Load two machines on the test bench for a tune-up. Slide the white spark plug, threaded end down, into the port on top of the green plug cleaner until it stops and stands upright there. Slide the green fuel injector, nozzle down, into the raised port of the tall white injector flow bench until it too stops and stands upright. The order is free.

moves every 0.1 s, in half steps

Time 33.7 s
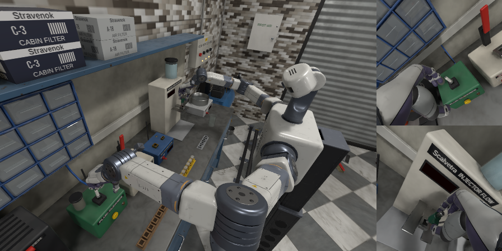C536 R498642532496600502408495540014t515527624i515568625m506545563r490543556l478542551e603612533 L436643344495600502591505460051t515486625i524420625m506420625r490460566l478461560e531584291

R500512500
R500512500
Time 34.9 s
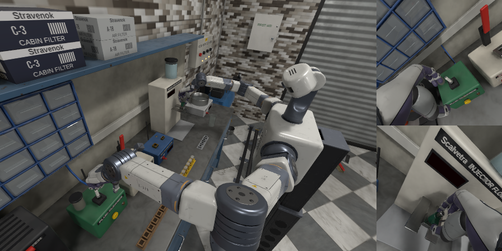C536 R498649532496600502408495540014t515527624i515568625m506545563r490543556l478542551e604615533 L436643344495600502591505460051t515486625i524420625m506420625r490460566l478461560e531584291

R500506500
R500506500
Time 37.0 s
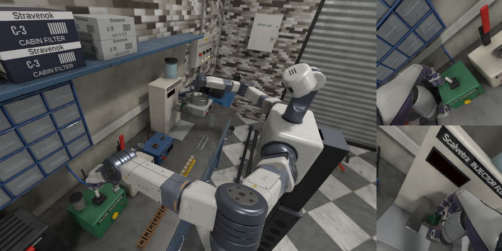C536 R498650532496600502408495540027t515518624i515576625m506544568r490541560l478540554e605615533 L436643344495600502591505460051t515486625i524420625m506420625r490460566l478461560e531584291

R500478500m500499505r500498503
R500456500m500499504r500498503l500500503
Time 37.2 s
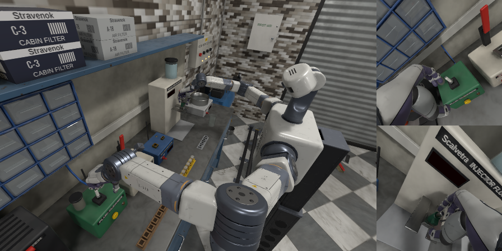C536 R499649532496600502408496540029t515517624i515577625m506544572r490540562l479539557e604615533 L436643344495600502591505460051t515486625i524420625m506420625r490460566l478461560e531584291

R500430500r500499503
R509416496t500493500i500507500l500500501
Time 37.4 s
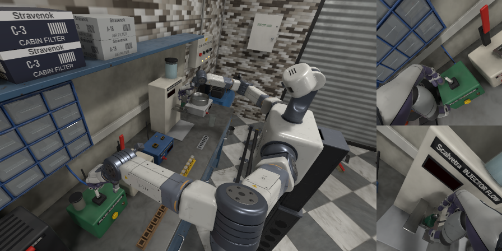C536 R499643532496600502408495540029t515516624i515577625m506543574r490539564l479539559e604613533 L436643344495600502591505460051t515486625i524420625m506420625r490460566l478461560e531584291

R532414483t500487500i500513500r500501501
R558428473r500501501
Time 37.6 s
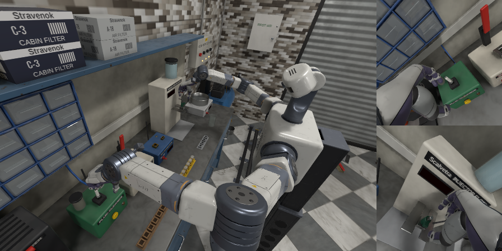C536 R500634531496600502408495540039t515510624i515584625m506543574r490539565l478539559e605610533 L436643344496600502591505460051t515486625i524420625m506420625r490460566l478461560e531584291

R575448467r500501501
R579466467i500502500
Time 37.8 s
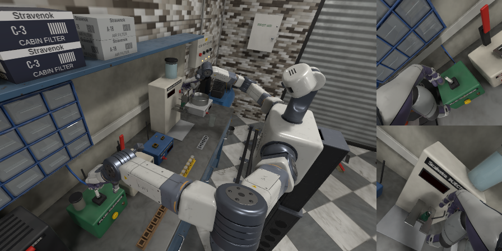C536 R507629528495600502408495540048t515504624i515590625m506543574r490540565l479539559e609608534 L436643344496600502591505460051t515486625i524420625m506420625r490460566l478461560e531584291

R568482471
R550490479
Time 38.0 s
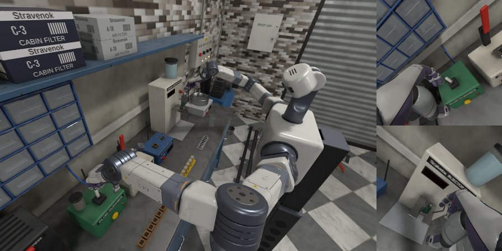C536 R515627526495600502408495540049t515503624i515590625m506543574r490540566l479539559e615608536 L437642344495600502591505460051t515486625i524420625m506420625r490460566l478461560e531584291

R525494488
R509498495
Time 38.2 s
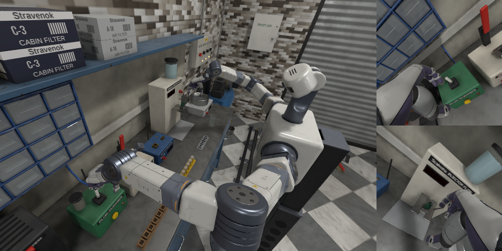C536 R518626524495600502408495540049t515503624i515591625m506543574r490540566l479539559e617607536 L437642344495600502591505460051t515486625i524420625m506420625r490460566l478461560e531584291

hold
hold
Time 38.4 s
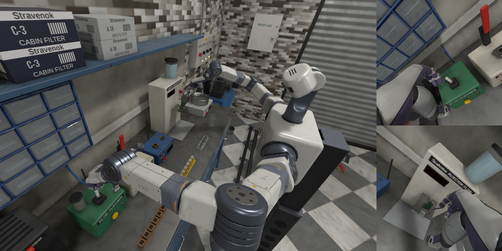C536 R518626524496600502408495540049t515503624i515591625m506543574r490540566l479539559e617607536 L436643344496600502591505460051t515486625i524420625m506420625r490460566l478461560e531584291

hold
hold
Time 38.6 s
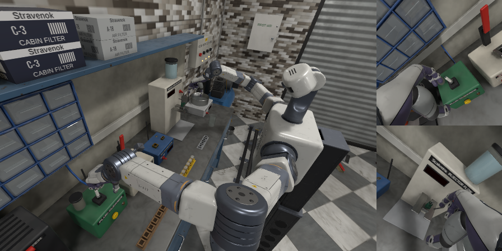C536 R518626524496600502408495540049t515503624i515591625m506543574r490540566l479539559e617607536 L436643344495600502591505460051t515486625i524420625m506420625r490460566l478461560e531584291

hold
hold
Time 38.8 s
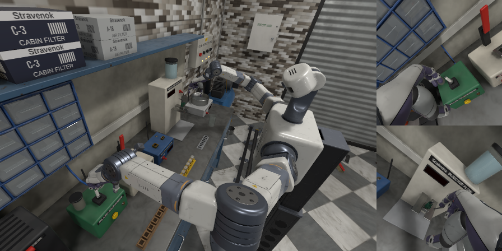C536 R518626524496600502408495540049t515503624i515591625m506543574r490540566l479539559e617607536 L436643344495600502591505460051t515486625i524420625m506420625r490460566l478461560e531584291

hold
hold
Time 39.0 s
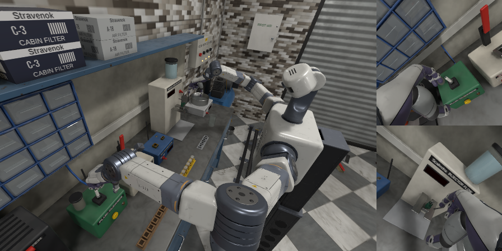C536 R518626524496600502408495540049t515503624i515591625m506543574r490540566l479539559e617607536 L436643344495600502591505460051t515486625i524420625m506420625r490460566l478461560e531584291

hold
hold
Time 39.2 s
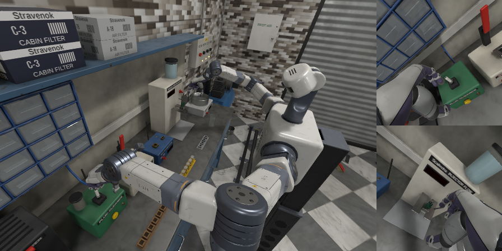C536 R518626524496600502408495540049t515503624i515591625m506543574r490540566l479539559e617607536 L436643344495600502591505460051t515486625i524420625m506420625r490460566l478461560e531584291

hold
hold
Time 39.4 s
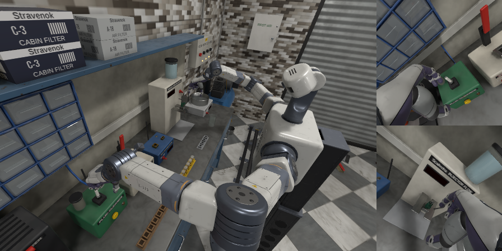C536 R518626524496600502408495540049t515503624i515591625m506543574r490540566l479539559e617607536 L436643344495600502591505460051t515486625i524420625m506420625r490460566l478461560e531584291

hold
hold
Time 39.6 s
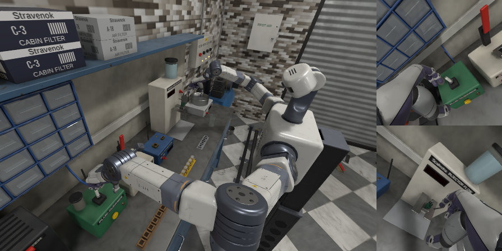C536 R518626524496600502408495540049t515503624i515591625m506543574r490540566l479539559e617607536 L436643344495600502591505460051t515486625i524420625m506420625r490460566l478461560e531584291

done
